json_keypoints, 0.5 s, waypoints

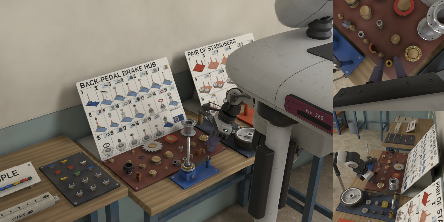R 703 -162 18, 20 37 -91, 87 -49 -1, 31. Camera -442 791 948, 74 -49 -47, -55 -84 1
{"arm": {"points": [679.4, -206.3, 127.1, 681.2, -149.3, 18.5, 725.2, -174.2, 18.0]}}

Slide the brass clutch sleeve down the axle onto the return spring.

{"arm": {"points": [679.8, -206.7, 125.8, 688.4, -153.6, 17.1, 719.1, -170.9, 16.8]}}
